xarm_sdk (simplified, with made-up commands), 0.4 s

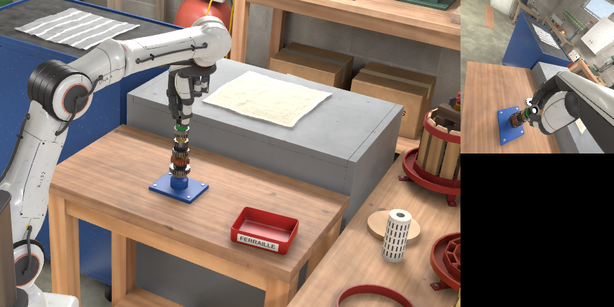R 617 -260 223, 1 -2 -100, 90 43 0, 23, tips 21 44 176, 34 88 177, 9 88 177, -15 61 80, -31 59 72. Camera -1147 -523 1088, 88 7 -48, 11 -99 7
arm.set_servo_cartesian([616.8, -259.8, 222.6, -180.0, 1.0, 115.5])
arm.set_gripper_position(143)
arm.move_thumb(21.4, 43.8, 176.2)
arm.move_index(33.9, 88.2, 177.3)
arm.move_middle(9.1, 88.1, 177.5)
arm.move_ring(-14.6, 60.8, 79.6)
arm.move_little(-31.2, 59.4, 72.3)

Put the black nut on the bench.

arm.set_servo_cartesian([617.6, -259.1, 231.5, -180.1, 0.0, 133.0])
arm.set_gripper_position(48)
arm.move_thumb(22.5, 59.3, 171.9)
arm.move_index(32.8, 81.6, 175.4)
arm.move_middle(8.8, 80.7, 174.5)
arm.move_ring(-14.8, 60.7, 79.6)
arm.move_little(-30.5, 59.2, 72.6)
